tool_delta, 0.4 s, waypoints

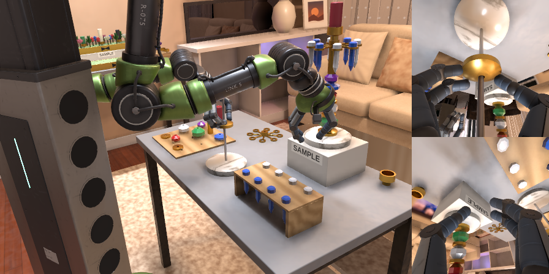R 250 358 827, 4 94 34, -99 0 11, 31, tips 0 -24 146, 12 24 147, -12 24 147. L 39 387 1026, 37 91 -19, 50 -2 86, 39, tips 0 29 130, 12 -32 130, -12 -22 129. Base. Camera 538, -3 39 92, 100 7 0

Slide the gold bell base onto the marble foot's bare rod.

R500500500500500500501t500500500i500500500m500500500 L528499563500500500485t500493498i500513496m500500500 B500500500
